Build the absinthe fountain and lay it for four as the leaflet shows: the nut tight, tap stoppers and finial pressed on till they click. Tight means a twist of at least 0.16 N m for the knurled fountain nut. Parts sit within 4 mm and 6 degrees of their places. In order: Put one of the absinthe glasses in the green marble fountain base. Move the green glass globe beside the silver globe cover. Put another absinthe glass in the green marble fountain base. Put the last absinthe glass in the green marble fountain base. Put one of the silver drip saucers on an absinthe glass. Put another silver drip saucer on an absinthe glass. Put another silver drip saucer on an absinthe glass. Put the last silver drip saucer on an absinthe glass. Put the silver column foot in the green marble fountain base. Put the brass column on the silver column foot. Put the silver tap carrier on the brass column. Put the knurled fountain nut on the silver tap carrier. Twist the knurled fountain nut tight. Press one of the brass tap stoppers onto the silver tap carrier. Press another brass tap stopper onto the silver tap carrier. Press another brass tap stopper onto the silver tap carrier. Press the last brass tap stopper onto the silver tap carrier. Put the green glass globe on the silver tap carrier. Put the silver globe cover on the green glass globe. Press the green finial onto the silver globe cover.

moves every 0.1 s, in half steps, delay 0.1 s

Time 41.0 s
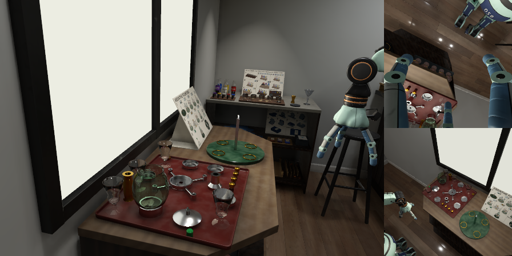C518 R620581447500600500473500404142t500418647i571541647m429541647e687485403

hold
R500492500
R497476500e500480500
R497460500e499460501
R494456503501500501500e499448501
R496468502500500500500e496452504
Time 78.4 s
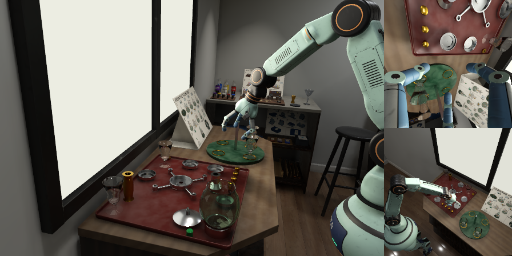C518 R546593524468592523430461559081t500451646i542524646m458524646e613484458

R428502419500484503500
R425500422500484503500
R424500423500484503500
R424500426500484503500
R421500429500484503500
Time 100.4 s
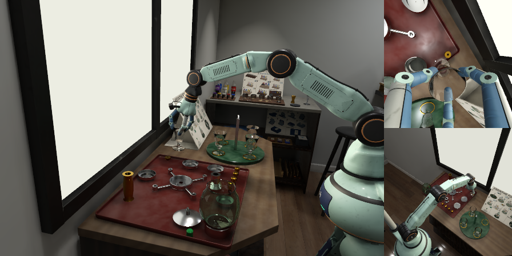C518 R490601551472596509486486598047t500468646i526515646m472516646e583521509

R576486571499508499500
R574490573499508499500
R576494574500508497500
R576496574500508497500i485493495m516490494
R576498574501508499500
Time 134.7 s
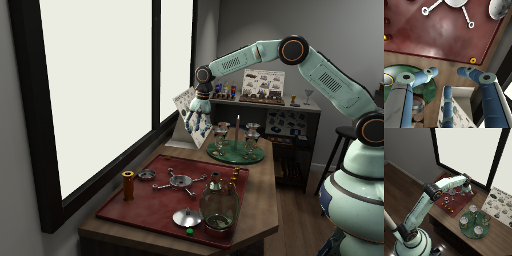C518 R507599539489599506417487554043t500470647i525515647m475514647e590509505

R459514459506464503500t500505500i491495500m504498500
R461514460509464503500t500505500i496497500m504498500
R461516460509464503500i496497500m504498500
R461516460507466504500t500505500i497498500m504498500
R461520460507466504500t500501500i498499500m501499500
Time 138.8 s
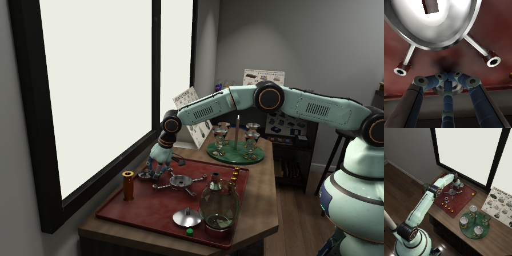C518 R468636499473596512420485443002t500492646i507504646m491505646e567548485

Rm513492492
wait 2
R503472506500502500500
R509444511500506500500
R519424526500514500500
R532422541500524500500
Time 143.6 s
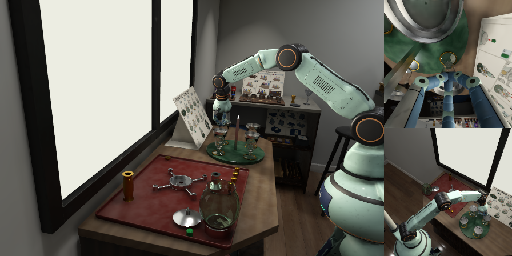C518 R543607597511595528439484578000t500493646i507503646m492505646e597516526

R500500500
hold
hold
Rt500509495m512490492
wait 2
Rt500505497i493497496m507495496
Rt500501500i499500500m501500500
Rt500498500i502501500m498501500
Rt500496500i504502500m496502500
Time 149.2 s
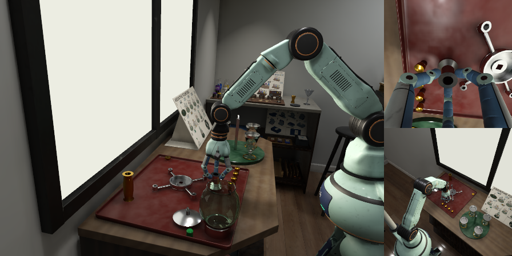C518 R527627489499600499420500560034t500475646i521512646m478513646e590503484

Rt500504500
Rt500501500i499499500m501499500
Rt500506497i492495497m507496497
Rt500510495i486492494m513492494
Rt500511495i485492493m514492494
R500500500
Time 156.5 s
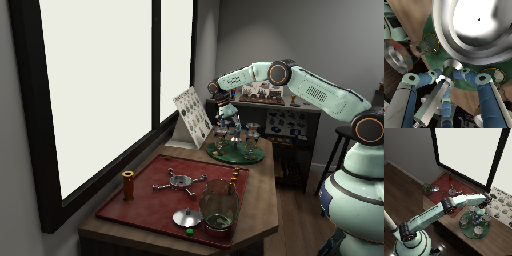C518 R559615583545589489466528590030t500477647i517509644m475510647e593532534

R499550499
R499538499m520492490
R499520499m517489491
hold
hold
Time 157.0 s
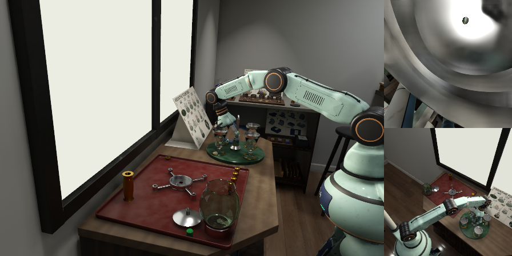C518 R559624583546588489467529590029t500477647i517509644m478513646e591540536

R500500500500500500500
Rt499513494i490494496m517488491
hold
hold
R500500500500500500500
Rt499514494m516487491
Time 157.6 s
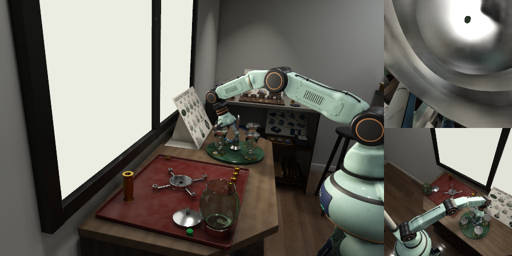C518 R559625584545589489466529590029t500477647i517509644m478513646e591539536

hold
Rt499514494i491495497
R500500500500500500500
hold
Rt499514494m516486490
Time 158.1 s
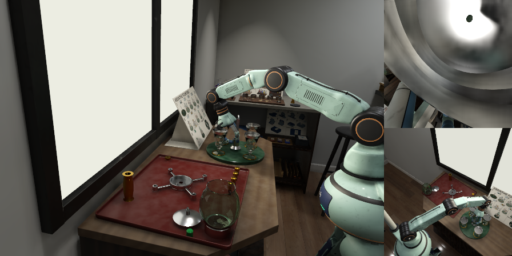C518 R559624584544589489466528590029t500477647i517509645m478513646e591539536

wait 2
Rt499508497i495498499m509492496
Rt500501500i499500500m501499500
Rt500498500i502501500m498501500
Rt500496500i504502500m497502500
Rt500492499i508505500m494504499
Rt500493499i509506501m494504500
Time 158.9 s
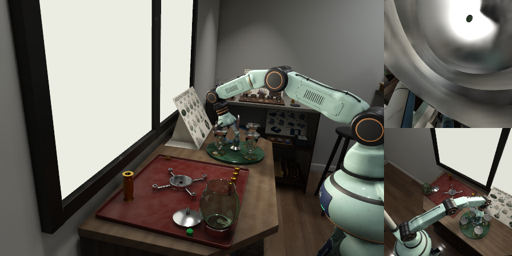C518 R559625584544589489466528590035t500473647i519510645m476514647e591539536

Rm498502500
Rt500499500i504503501
Rt500501500m501499500
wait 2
R499472499500500497500
R499442499498502496500
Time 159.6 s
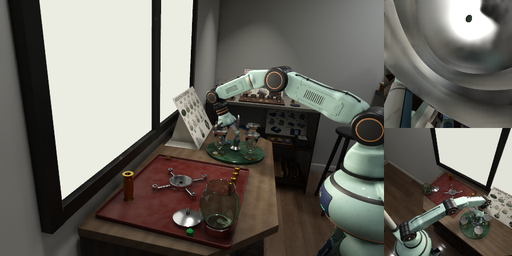C518 R559624584545589489466528590048t500468647i527516646m472516646e591539536

R499424499
R500418500
R501412501
R501412501
R500414500
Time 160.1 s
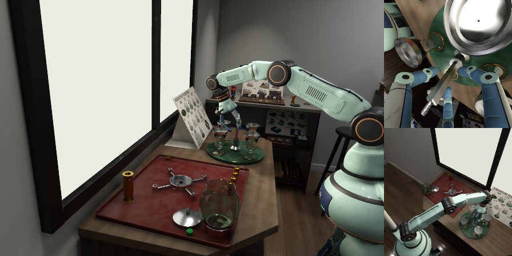C518 R559604583546588488467529590048t500468647i527516646m472516646e593531534

R499414499
R491414486501500501500
R479418470502498504500
R464436444500498508500
R452458425499498513500
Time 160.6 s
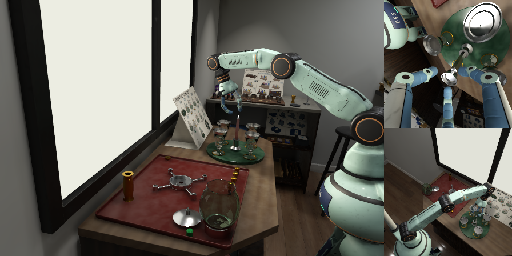C518 R557581580544589489466528590048t500468647i527516646m472516646e595524530

R445476415499498516500
R442488413501498517500
R441496411499498518500
R441500414499498518500
R439502413501498520500
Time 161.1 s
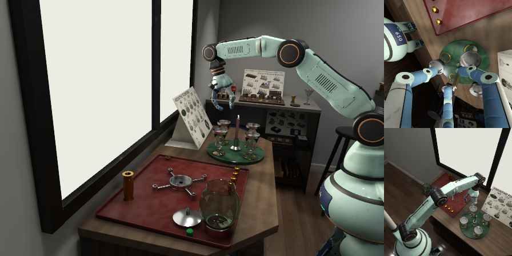C518 R542575558531594490460522589048t500468647i527516646m472516646e595511517

R438506414501498523500
R438508417501498523500
R438510417501498523500
R435512417501498523500
R434510419501498523500
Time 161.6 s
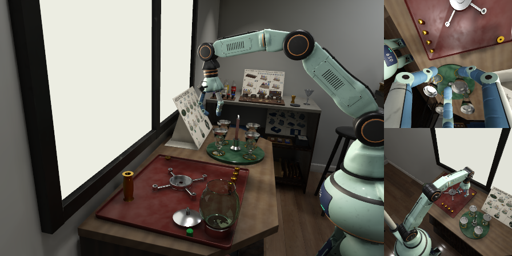C518 R524577535513599492455513588048t500468647i527516646m472516646e595504504

R434512421501498523500
R431512421501498523500
R428514422501498523500
R428514424502498524500
R427514426502498524500
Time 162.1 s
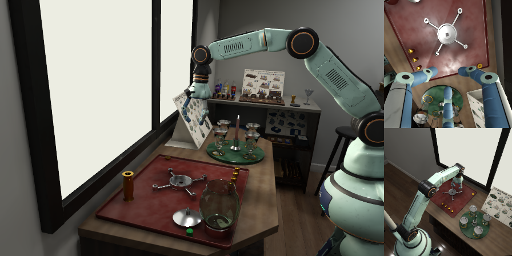C518 R505580513493600493452503588048t500468647i527516646m472516646e592503495

R427516429502498524500t500497500i503502500m497502500
R423518430502498524500
R423520430502498521500t500494500i505503500m495503500
R422522432502496521500t500495500i505503500m495503500
R422524434502496521500t500495500i505503500m495503500
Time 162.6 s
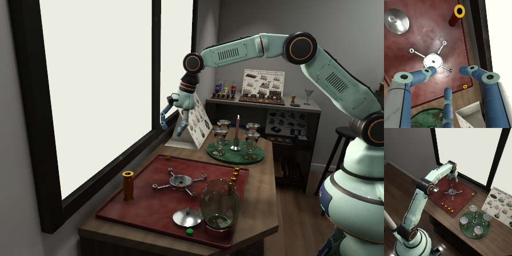C518 R485585492473596495451491587054t500465647i530518646m469518646e586508486

R420528436502498521500m497502500
R422532437502500521500
R423538439502498521500
R426544441502498518500
R435548450502500516500
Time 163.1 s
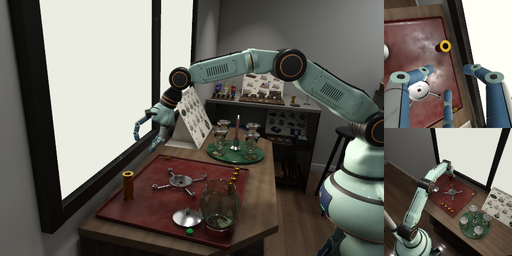C518 R463592474457590496452480585065t500460647i535520646m465520646e576522478

R445548459503500514500
R458548472502498510500
R473542482502498507500
R486530492
R496514499
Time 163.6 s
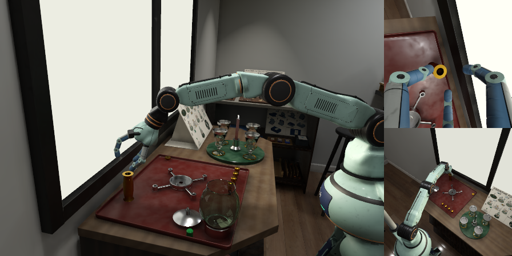C518 R450604464448585497453474585065t500460647i535520646m465520646e568540472

R499504501499500501500
hold
hold
hold
R503518497
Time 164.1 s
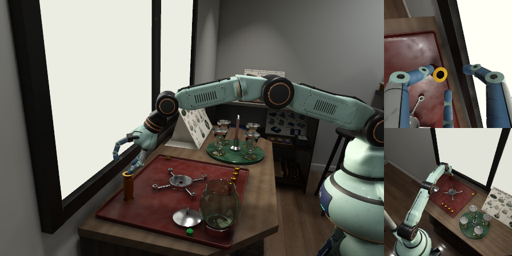C518 R449606464447585497453474585065t500460647i535520646m465520646e568541472

R506536497
R503548497
R501552499t500506500i496497500m505497500
R500548500t500511500i490494500m510494500
R500538500t500502500i499499500m501499500
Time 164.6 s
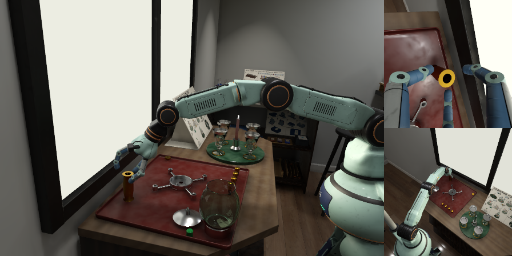C518 R450616463447585497453474585063t500461647i535520646m466520646e567543472

R500522500t500505499i494497499m506496499
Rt500503500i497498500m504498500
Rt500505500i497498500m504498500
Rt500504501i497498501m504498501
Rt500505500i497498500m504498500
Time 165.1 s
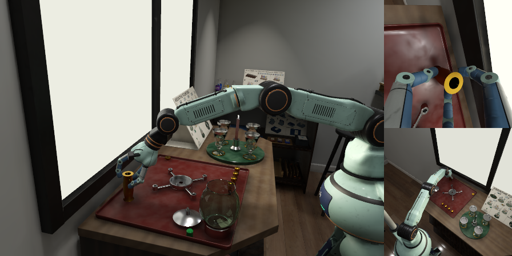C518 R450621463447585497454474585045t500470646i527515646m474515646e567546472

Rt500505500i496498500m504498500
Rt500506500i496498500m505497500
Rt500505500i496498500m504497500
Rt500501500i499500500m502499500
Rt500506497i493496497m508495496
Rt500511495i487492494m514492493
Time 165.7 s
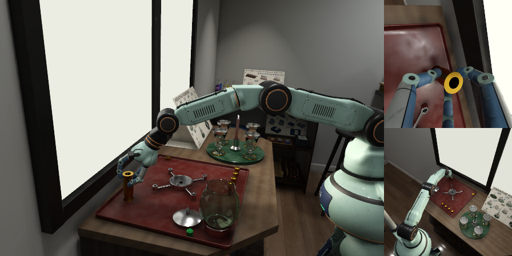C518 R450621463447585497454474585035t500476647i524514647m478513647e567546472

Rt500513494i483490492m517490491
Ri485491493
hold
Ri486493494
Rm515490492
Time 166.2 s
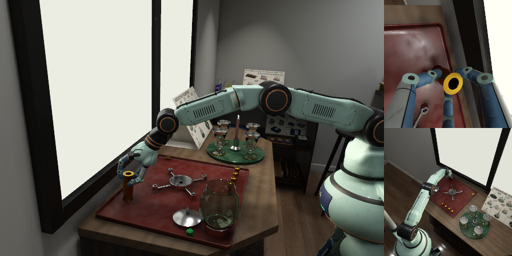C518 R450621463447585497453474585031t500478646i522512646m480513646e567546472

R501494501
R506472503
R511444505500502500500
R524422512499506499500
R540412519498508496500
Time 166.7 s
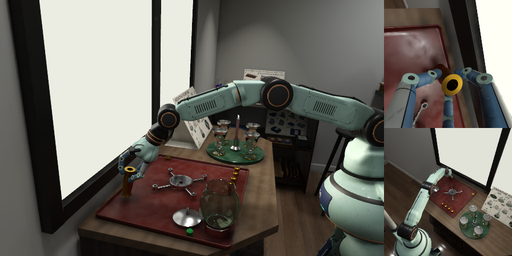C518 R451615464447585497454474585030t500478646i520512645m480513646e568541472

R553410525498510496500i489493495m514489492
R562418531498510496500
R568424533498510496500
R572428537498512496500
R575432540498512496500
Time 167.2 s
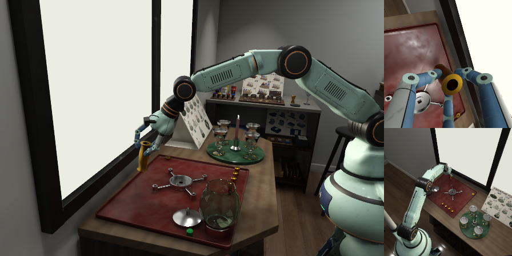C518 R465593471449586500461477589030t500477646i520511645m480512646e580515475

R576438542498512496500m514488493
R578442546498514496500
R579448550497514494500
R581452554497514494500
R580456556497514494500
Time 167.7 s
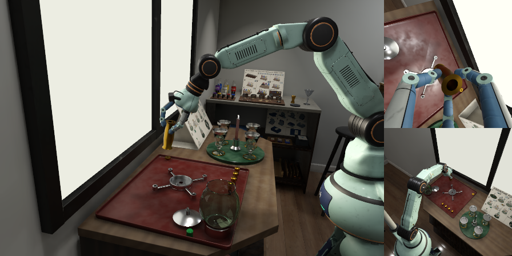C518 R486577483452587504471479594030t500477646i520511645m480512646e599495479

R580462558500514494500
R578466563500514494500t500513495i489494495m514487492
R577468564498514493500
R576472568498514493500
R574476573498514496500
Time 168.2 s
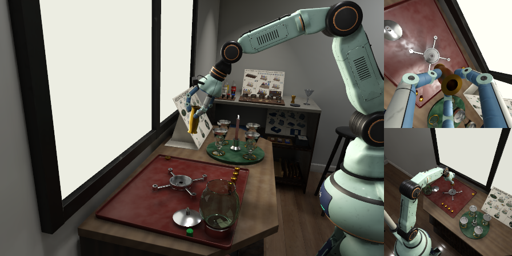C518 R507567500456589509483482597030t500477646i520512645m479511646e617483483

R573480574500514494500
R570482577498514493500
R566484581498514493500
R563486584500514494500
R562488586500514494500
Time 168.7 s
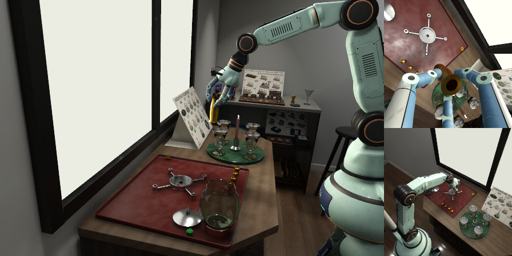C518 R527561521461591512494484599030t500477646i519512645m479511646e630478486

R561488587500514494500i491493496
R555488590500514494500
R551492589500514494500
R550496593500512494500
R548498595500512494500
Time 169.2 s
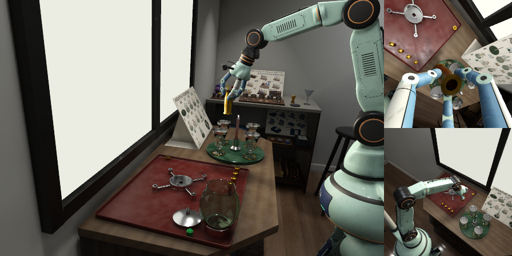C518 R543559545467593516506485599030t500477646i520511645m479511646e634478489

R545500595501512496500
R544506593501512496500
R542514592501510496500
R537522584501508496500t499514494i491494496
R530526570501508496500
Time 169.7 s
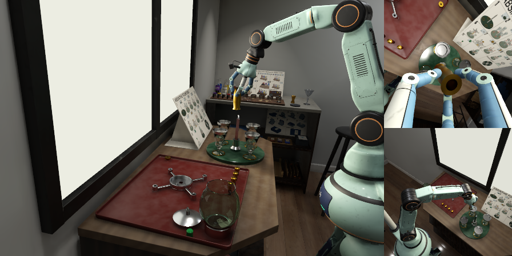C518 R555560570472594518515486598030t500477646i520511645m479511646e631480498

R523530552
R514530535501504499500
R509524517
R503512506
Ri492494496m514487491
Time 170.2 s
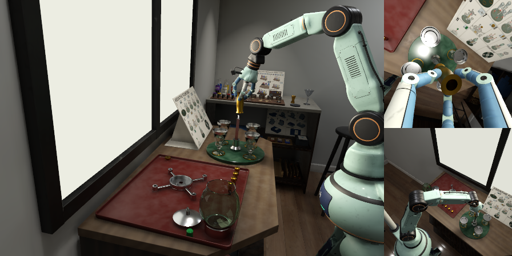C518 R560568583475595519520485597030t500477646i520511645m479511646e628483506

hold
hold
R501502499503500503500
R501508499503500506500
R501510499503500508500
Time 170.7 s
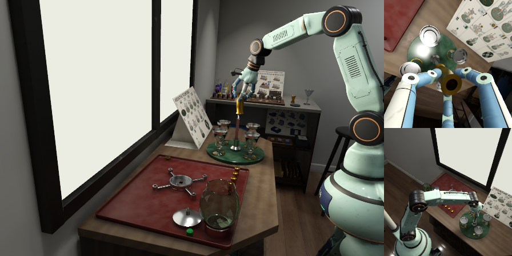C518 R560569583475594521520484597030t500477646i520511645m479511646e629483506

R501510501503500508500t499514494i493494497
R501508501
R500508500501500501500
R500510500
R501510499
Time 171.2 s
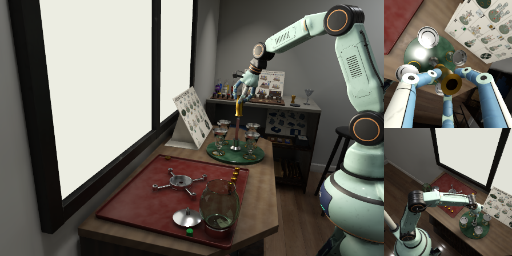C518 R561572584470593523521483596030t500477646i520511645m480511646e630483505

R501510499
R500510500
R500510500
R500510500
R500510500
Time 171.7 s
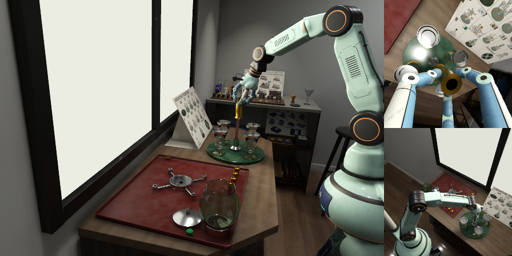C518 R561574584470593523520483596030t500477646i520511645m480511646e629483506

R500512497
R501512499
R500508500
Rt499514493i493495497
R500500500
